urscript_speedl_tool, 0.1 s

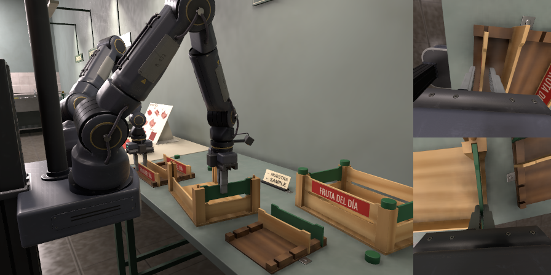R 40 332 846, -1 100 0, 38 0 -93, 5. L -314 393 1296, 0 100 1, 84 0 55, 28. Base. Camera 433, -1 20 98, 100 3 0

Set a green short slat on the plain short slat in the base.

speedl(in_tool([-0.004, 0.000, 0.012, 0.00, 0.00, 0.00]), a=5) # right
rq_move(199) # right
speedl(in_tool([0.000, 0.000, 0.000, 0.00, 0.00, 0.00]), a=5) # left
rq_move(255) # left
set_base([0.000, 0.000, 0.00])
